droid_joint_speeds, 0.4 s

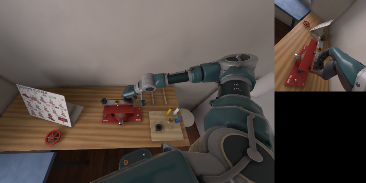R joints 79 58 -109 121 60 -32 11, 432 -85 273, 4 -1 -100, 48 88 1, 27, tips 8 25 124, 25 66 124, 6 68 125, -10 41 57, -21 41 51. Torso joints 899. Base. Camera 121 -28 838, 53 -18 -83, -33 -94 0

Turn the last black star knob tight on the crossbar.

[-0.04, 0.01, 0.04, 0.03, -0.11, -0.04, 0.13, 0.87, 0.006, 0.000, -0.002, 0.000, 0.000, 0.000, 0.000, 0.000, 0.000, 0.001, 0.004, -0.002, 0.000, 0.000, 0.000, 0.000, 0.000, 0.000, 0.000]
